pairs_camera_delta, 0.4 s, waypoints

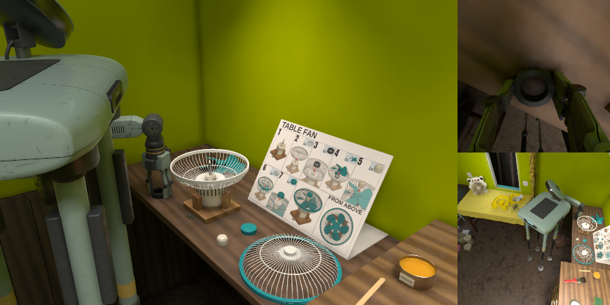R -249 136 1374, 2 92 38, 92 13 -36, 56. Base. Camera 664, -2 -92 -38

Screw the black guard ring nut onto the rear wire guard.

position x=-1 y=-55 z=-22 rotation rx=+0.1 ry=+0.0 rz=+0.0 grip=-9 | base forward=+0 left=+0 turn_left=+0.0
